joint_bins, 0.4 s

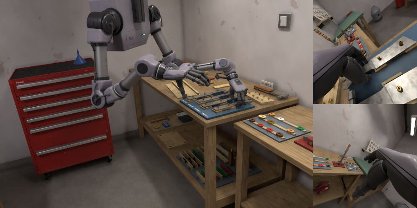R joints -5 12 136 18 -59 3, 494 -250 276, 53 18 -83, 82 13 56, 96, tips 15 -12 123, 26 105 124, 5 106 125, -16 106 122, -40 102 103. L joints 17 6 84 32 -72 -44, 554 237 35, 2 -2 -100, -75 66 -3, 35, tips 15 -22 124, 23 -72 125, 5 -71 125, -12 -41 60, -28 -39 54. Torso joints 600. Base. Camera 844 -1170 606, -47 80 -36, 88 47 -8

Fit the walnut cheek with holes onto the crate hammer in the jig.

128 128 128 128 128 128 255 128 128 128 128 128 128 128 128 128 128 128 128 128 128 128 128 129 143 127 115 136 94 128 128 128 128 128 128 128 128 128 128 129 131 128 129 131 128 128 128 128
